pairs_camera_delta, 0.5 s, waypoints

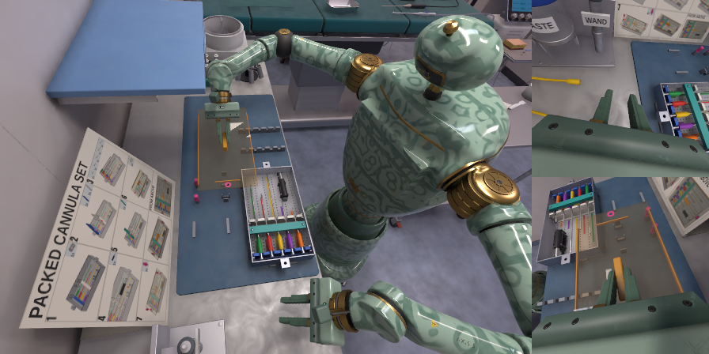R -140 -125 848, 5 98 20, -99 8 -15, 14. L 45 290 545, -76 31 58, 11 -81 58, 28. Base. Camera 727, 9 -57 -82

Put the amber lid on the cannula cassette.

R: position x=+118 y=+131 z=-84 rotation rx=+0.3 ry=+0.8 rz=-0.8 grip=-14 | L: position x=+0 y=+0 z=+0 | base forward=+0 left=+0 turn_left=+0.0
